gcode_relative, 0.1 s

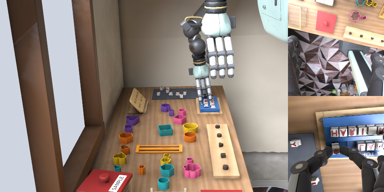R 280 -421 54, -14 -3 -99, 15 99 -5, 10, tips 0 -15 145, 23 86 140, 0 13 147, -23 86 141. L 417 356 409, 0 0 -100, 0 -100 0, 126, tips 0 76 145, 23 -74 147, 0 -74 147, -23 -74 147. Base. Camera 688 1465 726, -6 -94 -33, -100 8 -5

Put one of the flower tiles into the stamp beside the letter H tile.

T1 G91 G1 X0.0 Y0.0 Z0.0 A0.0 B0.0 C0.0 S0.0
